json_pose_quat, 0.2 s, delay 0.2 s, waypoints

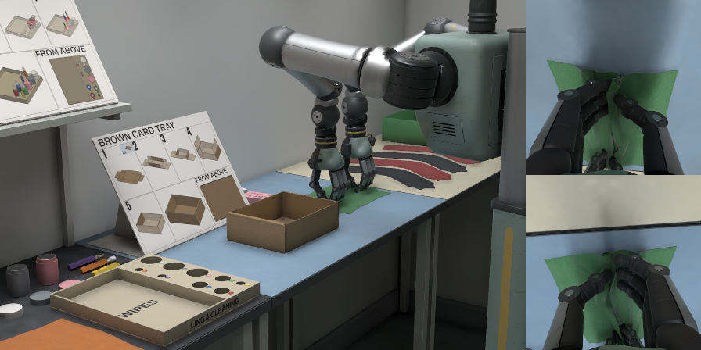R 515 -112 18, -4 -2 -100, -98 -21 5, 4, tips 0 -10 143, 23 12 146, 0 12 147, -23 11 146. L 478 53 18, -5 0 -100, 98 21 -5, 4, tips 0 10 143, 23 -11 146, 0 -12 147, -23 -11 146. Base. Camera -1010 1658 646, 71 -65 -25, -68 -74 -1
{"right": {"position": [0.515, -0.112, 0.018], "rotation": [0.020, 0.779, -0.627, -0.013], "gripper": 0.004, "thumb": [0.000, -0.010, 0.143], "index": [0.023, 0.012, 0.146], "middle": [0.000, 0.012, 0.147], "ring": [-0.023, 0.011, 0.146]}, "left": {"position": [0.478, 0.053, 0.018], "rotation": [0.019, -0.627, -0.778, 0.015], "gripper": 0.004, "thumb": [0.000, 0.010, 0.143], "index": [0.023, -0.011, 0.146], "middle": [0.000, -0.012, 0.147], "ring": [-0.023, -0.011, 0.146]}, "base": [0.000, 0.000, 0.000]}

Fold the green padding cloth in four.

{"right": {"position": [0.516, -0.112, 0.015], "rotation": [0.017, 0.779, -0.627, -0.012], "thumb": [0.000, -0.011, 0.144], "index": [0.023, 0.011, 0.145], "middle": [0.000, 0.010, 0.146], "ring": [-0.023, 0.010, 0.147]}, "left": {"position": [0.479, 0.053, 0.015], "rotation": [0.016, -0.628, -0.778, 0.016], "gripper": 0.005, "thumb": [0.000, 0.011, 0.145], "index": [0.023, -0.010, 0.146], "middle": [0.000, -0.011, 0.146], "ring": [-0.023, -0.012, 0.146]}, "base": [0.000, 0.001, 0.000]}
